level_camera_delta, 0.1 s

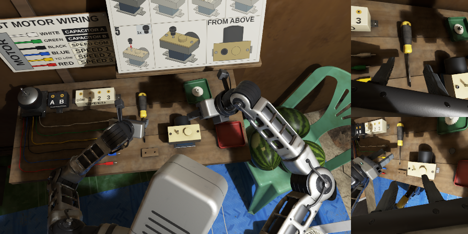R 72 845 391, -50 86 15, 83 42 37, 50. L -137 986 431, 18 79 58, 98 -9 -19, 60. Base. Camera 1860, 0 91 41, 100 0 0

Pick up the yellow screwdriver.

R472473473479507511500 L500512510494477508500 B500500500
